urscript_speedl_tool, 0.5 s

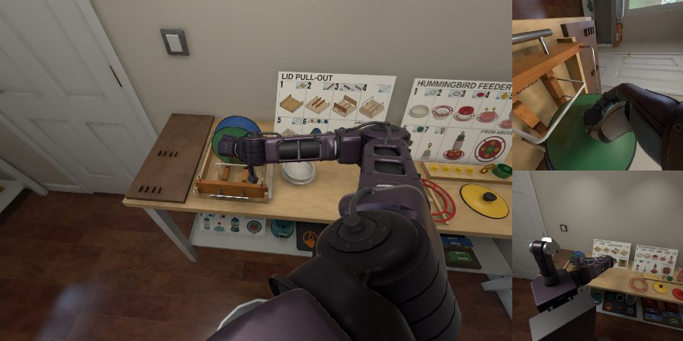R -74 484 467, 12 71 70, -99 1 16, 22, tips 13 21 104, 19 58 106, 6 53 105, -9 36 47, -18 35 43. Base. Head -40 51. Camera 629, 0 78 62, 100 0 0

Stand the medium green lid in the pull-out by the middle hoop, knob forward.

speedl(in_tool([0.014, 0.002, 0.016, 0.00, 0.00, 0.00]), a=5)
rq_move(232)
set_thumb([-0.003, 0.000, -0.002])
set_index([0.000, 0.000, 0.000])
set_middle([0.000, 0.000, 0.000])
set_ring([0.000, 0.000, 0.000])
set_little([0.000, 0.000, 0.000])
set_base([0.000, 0.000, 0.000])
set_head([0.00, 0.00])
